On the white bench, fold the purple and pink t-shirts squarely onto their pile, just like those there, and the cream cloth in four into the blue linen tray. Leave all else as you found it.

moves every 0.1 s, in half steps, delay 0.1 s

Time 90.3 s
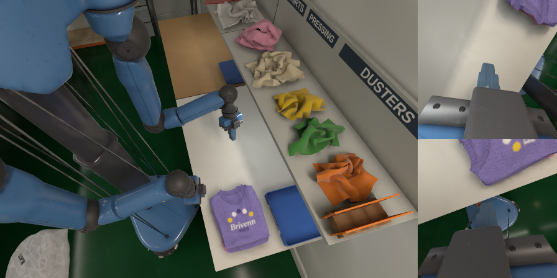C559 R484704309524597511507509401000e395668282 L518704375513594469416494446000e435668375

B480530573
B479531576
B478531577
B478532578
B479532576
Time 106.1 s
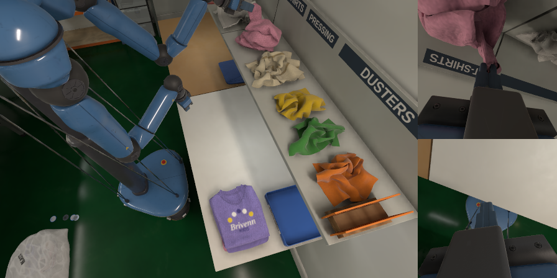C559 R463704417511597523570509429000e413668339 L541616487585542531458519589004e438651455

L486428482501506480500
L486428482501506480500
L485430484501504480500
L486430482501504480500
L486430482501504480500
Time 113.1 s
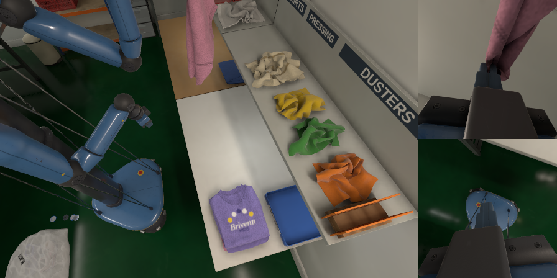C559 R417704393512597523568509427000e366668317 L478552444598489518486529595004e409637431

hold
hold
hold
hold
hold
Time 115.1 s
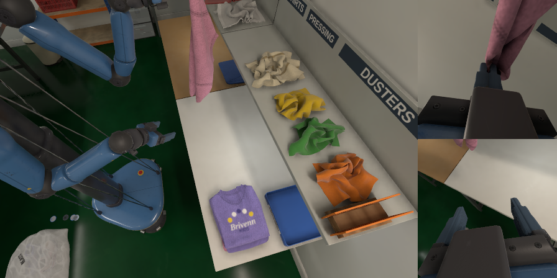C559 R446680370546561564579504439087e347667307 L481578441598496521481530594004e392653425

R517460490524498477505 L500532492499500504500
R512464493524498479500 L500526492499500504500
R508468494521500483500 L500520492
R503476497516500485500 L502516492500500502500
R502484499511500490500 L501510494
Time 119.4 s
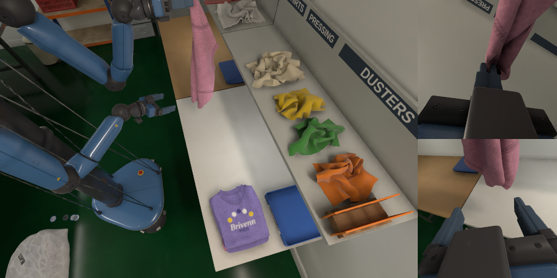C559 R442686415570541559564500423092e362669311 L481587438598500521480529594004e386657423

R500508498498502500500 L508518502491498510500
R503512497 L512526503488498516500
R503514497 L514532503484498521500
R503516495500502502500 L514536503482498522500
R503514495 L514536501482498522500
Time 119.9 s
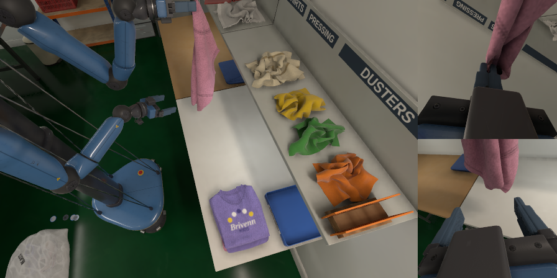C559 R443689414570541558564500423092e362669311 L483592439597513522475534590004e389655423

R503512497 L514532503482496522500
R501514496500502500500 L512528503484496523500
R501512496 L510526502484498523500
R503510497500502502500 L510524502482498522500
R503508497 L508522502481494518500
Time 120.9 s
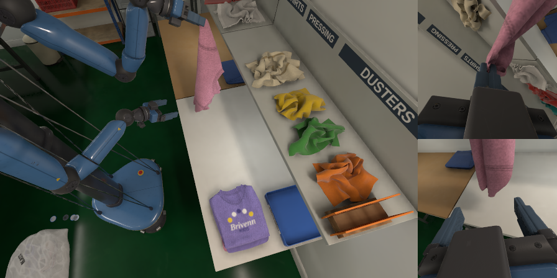C559 R444695412572542556561500421092e362669310 L489607440583553519451551570004e402646425

R502504499 L506514501478484507500
R503504497 L506512501478484505500
R501504496500502500500 L504512501478484505500
R501504496 L502512500478484507500
R500504498 L502510500478484507500
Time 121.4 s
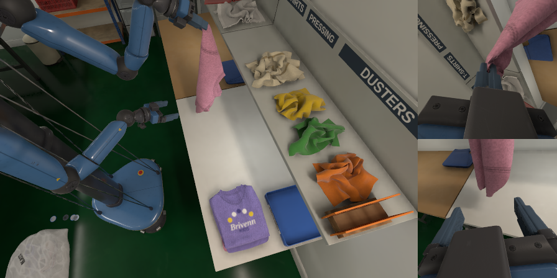C559 R445696411572543554560500420092e362669311 L491611441577561519439561551004e404643425

R503504497500502502500 L504508501478484507500
L502506500476484506500
R502502499 L500506500476484504500
R500502498 L500504500479484503500
R501502496500502500500 L500502500479484501500
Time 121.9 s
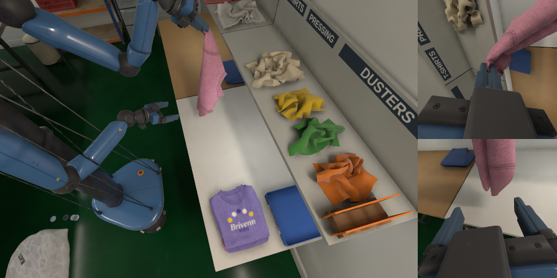C559 R446698411572544553559500419092e362669311 L492614441569570516428565524004e408639426

L498500500480482499500
R500502498 L499500498482480498500
L500500498482478498500
R503500497500502500500 L500500500480478497500
R503500497 L500500500481480495500
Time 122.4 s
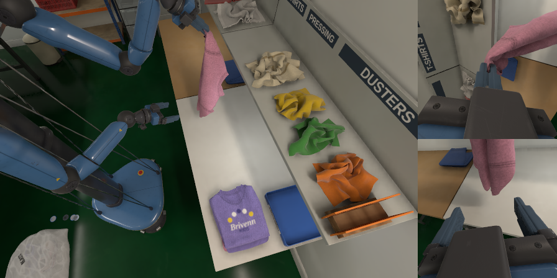C559 R446698410573544552558500419092e362669311 L492614441567573515427568498004e409638427

R500502498 L500502500481480495500
R500502498 L498502500480480497500
R501500496500502500500 L498500500482480498500
R501500496 L500498500483480496500
R500500498 L500500500481478495500
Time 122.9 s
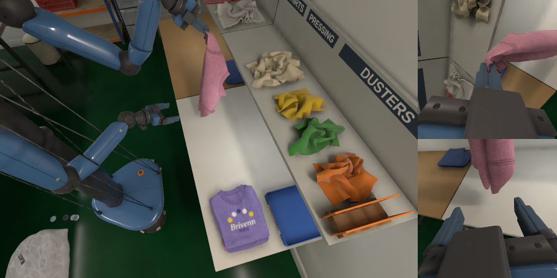C559 R447699409574544551557500418092e362669311 L492615441566574514432567472004e409638427

R502500499 L498500500480478497500
R502500499 L498500500482480498500
R500500498500502500500 L500500500483480496500
R500500498 L500500500481480495500
R500500498 L498498500482482498500
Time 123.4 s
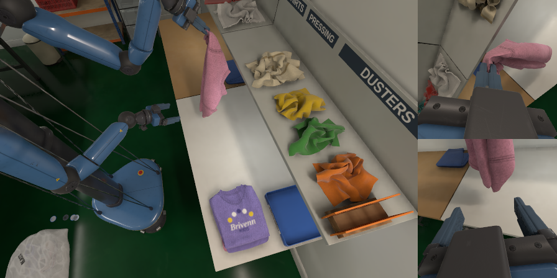C559 R447699409574544551556500417092e362669311 L492615441566574515442562447004e409638427

L498498500484484498500
L500498500488486497500
L500500500492490498500
hold
hold
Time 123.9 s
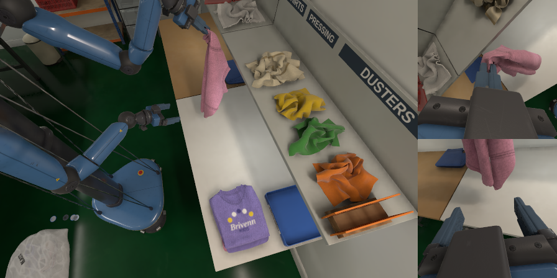C559 R447699408574544551556500417092e362669311 L492615441565574514452555432004e409638427

L498498500498500500500
hold
hold
hold
hold
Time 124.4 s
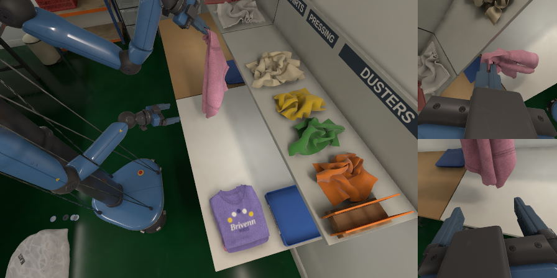C559 R447699408574544551556500417092e362669311 L492615441565575514452554431004e409638427

hold
hold
hold
hold
hold
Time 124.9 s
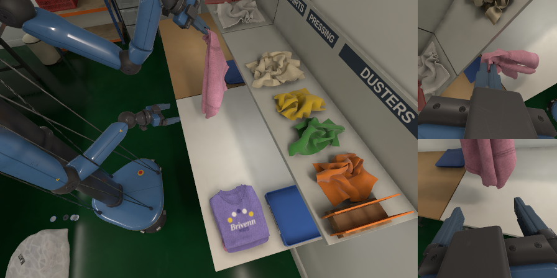C559 R447699408574544551556500417092e362669311 L492615441565575514452555431004e409638427

hold
R500500498
hold
hold
hold
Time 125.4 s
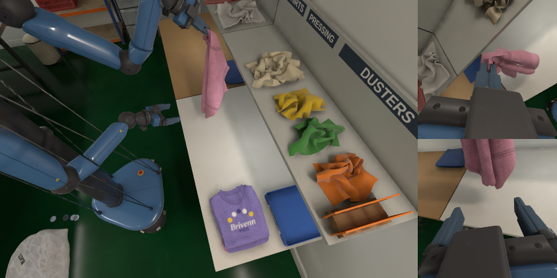C559 R447699408574544551556500417092e362669311 L492615441565575514452555431004e409638427

hold
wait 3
R500498500
hold
hold
hold
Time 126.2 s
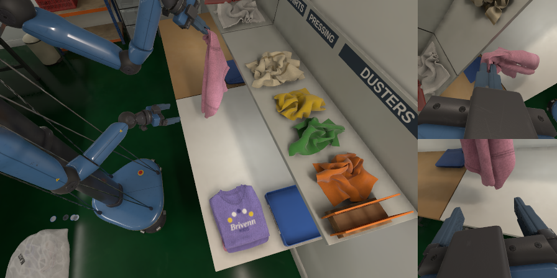C559 R448699408574544551556500417092e362669311 L492615441565575514452555431004e409638427

hold
hold
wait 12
L500498500496494499500
L500498500490488498500
L500498500484482496500
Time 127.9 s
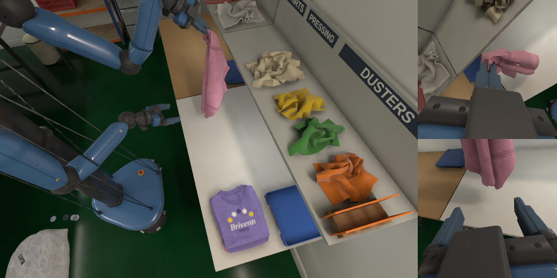C559 R448699408574544551556500417092e362669311 L492615441565575514453554431004e409638427

L498498500479476495500
L498498500479474495500
L500498500479476495500
L500496498479476495500
L498496500477474494500
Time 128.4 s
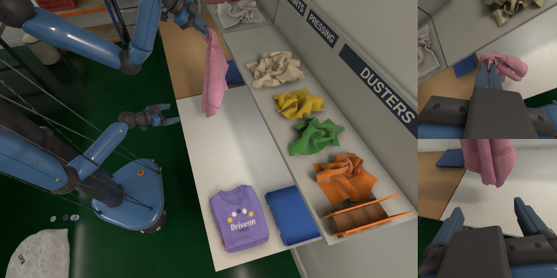C559 R448699408574544551556500417092e362669311 L492615441565574514472541413004e409638427

L498498500477474494500
L500498500479476495500
L500498500479476495500
L500498500479476495500
L498498500479474495500
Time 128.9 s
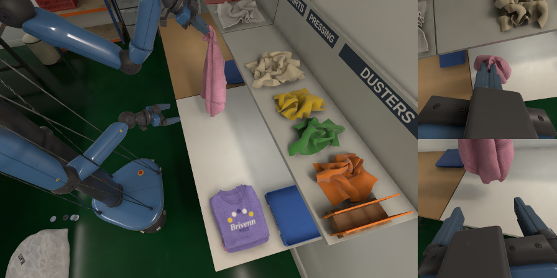C559 R448699408574544551556500417092e362669311 L492614441565574514496521402004e410637427

L498496500479474495500
L500496500479476495500
L500496500477476494500
L500498500477474494500
L498498500479474495500
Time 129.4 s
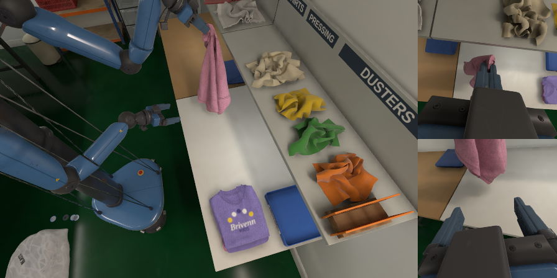C559 R448699408574544551556500417092e362669311 L492614441565574514521500402003e410637427

L498498500479476495500
L500498500479476495500
L500496500479476495500
L500496500479476495500
L498498500479474495500
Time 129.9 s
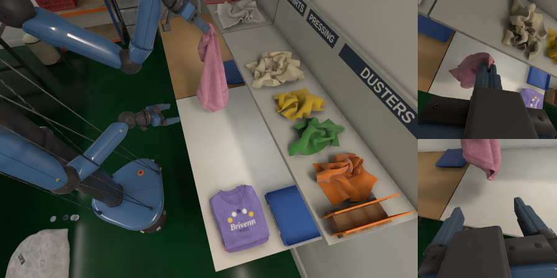C559 R448699408574544551556500417092e362669311 L492614441565574514543479412003e410637427

L498498500477474494500
L500496498477476494500
L500496500479476495500
L498498500479474495500
L498498500479476495500
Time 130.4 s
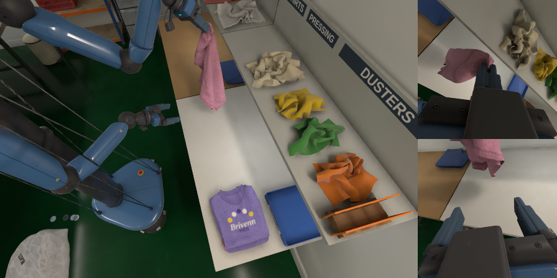C559 R448699408574544551556500417092e362669311 L492613441565574514561459432003e410636427

L500498500481478495500
L500498500483480496500
L500498500486484497500
L500498500490488498500
L498498500
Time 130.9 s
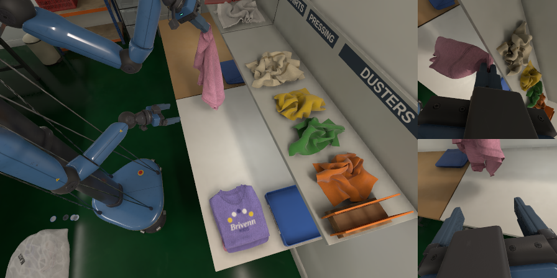C559 R448699408574544551556500417092e362669311 L492613441565574514570447452003e410636427

hold
hold
hold
L500498500
hold
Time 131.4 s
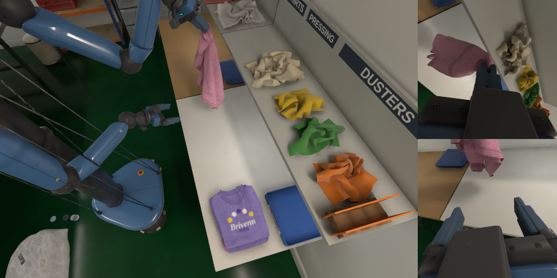C559 R448699408574544551556500417092e362669311 L492613441565574514571445456003e410636427

hold
hold
hold
hold
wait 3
R502496500500502498500 L500500492496496499500
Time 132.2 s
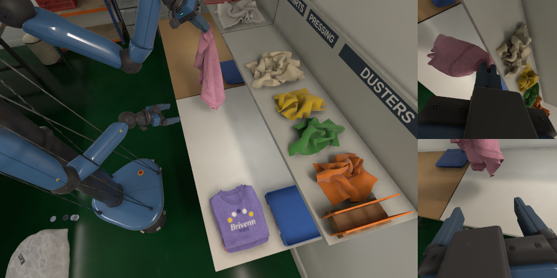C559 R448699408574544551556500417092e362669311 L492613441565574514571445456003e411636427

R506494500500504498500 L501500486492492498500
R509490498500506498500 L505498479490490498500
R511488497500508498497 L507498473488488497500
R513486497502508499500 L505498470488486497500
R513486497503506497500 L506498468488486497500
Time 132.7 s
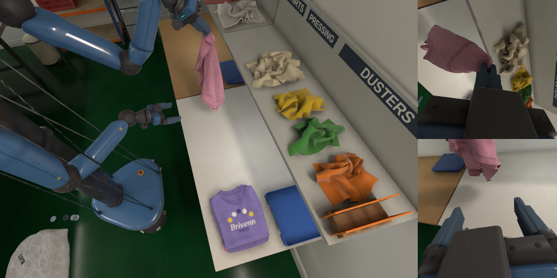C559 R450697408577543547552500414092e363669312 L493613435565574514574441468003e411636425

R513486497501506496500 L508498469488486497500
R513486499501508496492 L506500468488486497500
R515486500501508496500 L505500470486486497500
R513488497500508498500 L505498470486486497500
R513488497502508499500 L507498471488484497500
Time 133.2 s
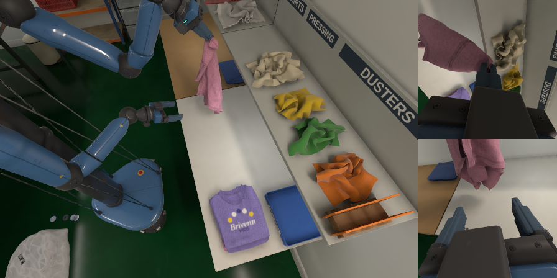C559 R454693407582539542546499411084e364669314 L495613427565574514576436485003e412635419

R513486497503506497496 L506500468488484497500
R513486497501506496500 L506500468488486497500
R513486497500508498500 L506498468486486497500
R513486499500508498500 L505498470486486497500
R513488499501508496496 L505500472488486497500
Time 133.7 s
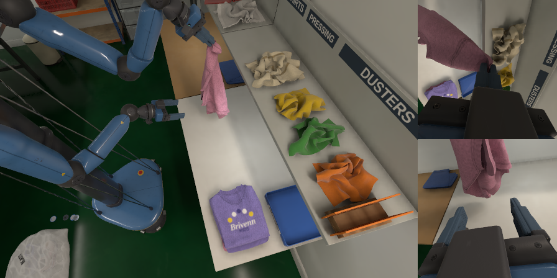C559 R457690406585537537540500408080e365668316 L497613419565574514575434502003e412634414

R511488499501506496500 L506500475488488497500
R511488499502506499500 L506498475490490498500
R509490498 L503498478492492498500
R505494497500504498500 L501498486494492499500
hold
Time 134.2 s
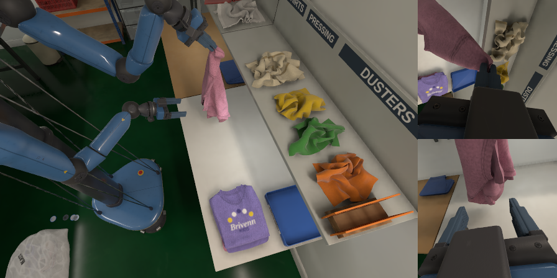C559 R461687406588535533535500406076e367668319 L498613412565575514573433518003e413633410

R500498500500500500500
hold
hold
hold
hold
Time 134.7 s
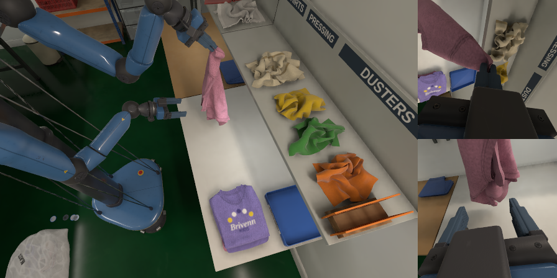C559 R461686406588534532534500406076e367668319 L498613411565575514572433519003e413633409

hold
hold
hold
hold
hold
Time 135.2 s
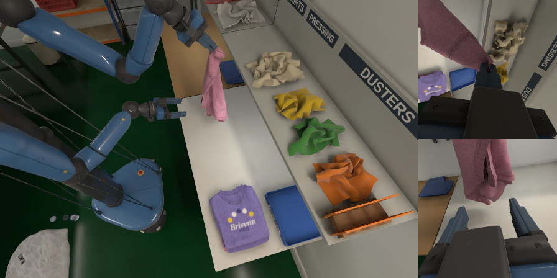C559 R461686406588534532534500406076e367668319 L498613411565575514572433519003e413633409

hold
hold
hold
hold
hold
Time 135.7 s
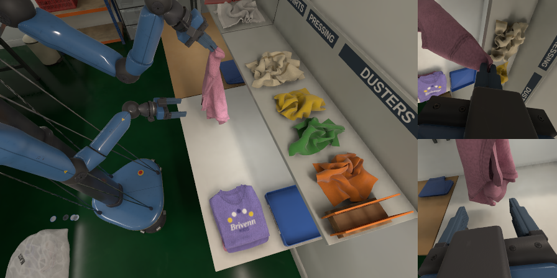C559 R461686406588534532534500406076e367668319 L498613411565575514572433519003e413633409

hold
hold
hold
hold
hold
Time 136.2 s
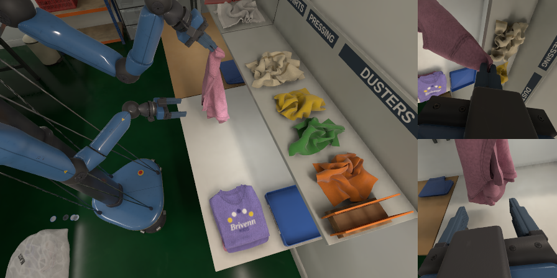C559 R461686406588534532534500406076e367668319 L498613411565575514572433519003e413633409

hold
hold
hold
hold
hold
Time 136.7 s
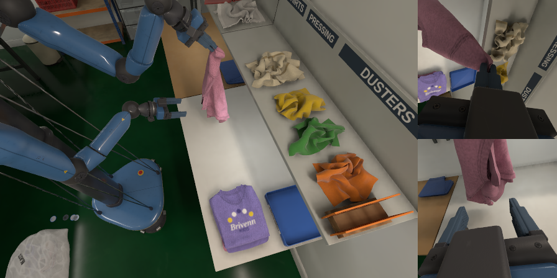C559 R461686406588534532534500406076e367668319 L498613411565575514572433519003e413633409

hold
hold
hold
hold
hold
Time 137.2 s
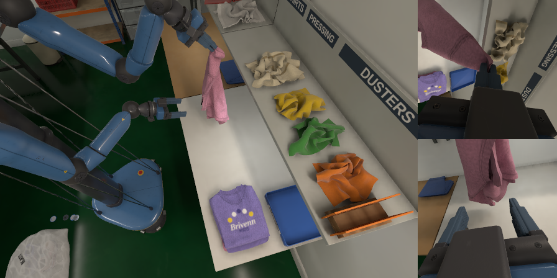C559 R461686406588534532534500406076e367668319 L498613411565575514572433519003e413633409

R508500494500498498495
R516500483501496496485
R527500476501494494500
R533500473504494493484
R537500476504494493500
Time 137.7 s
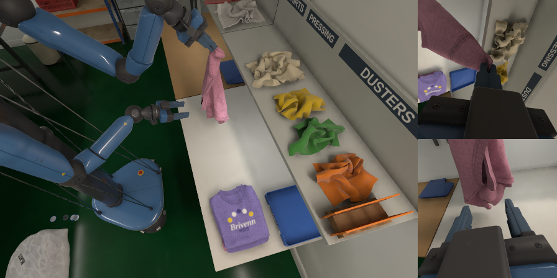C559 R465687402588531535537500407054e366668317 L498613411565575514572433519003e413633409

R538498481504492493491
R537498491504492493500
R535500499501494494500
R536500505501496496500
R535502509
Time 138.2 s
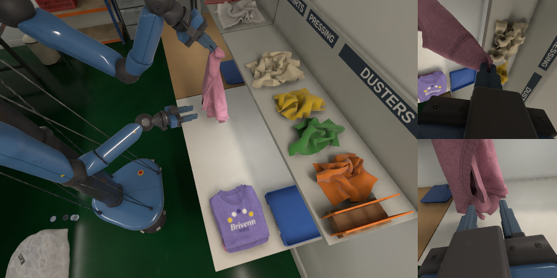C559 R475687399587525541543500410043e367668317 L498613411565575514572433519003e413633409

R536506511
R536508513
R535510517
R531510518
R523506516
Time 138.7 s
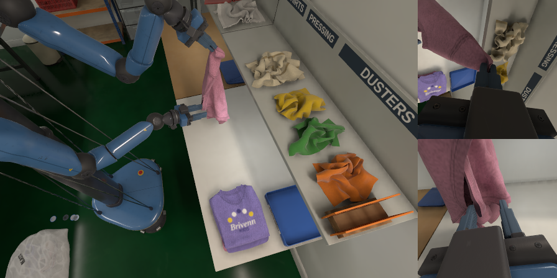C559 R486689402587524542544500410043e375667323 L498613411565575514572433519003e413633409

R515504514
R506502508
hold
hold
hold
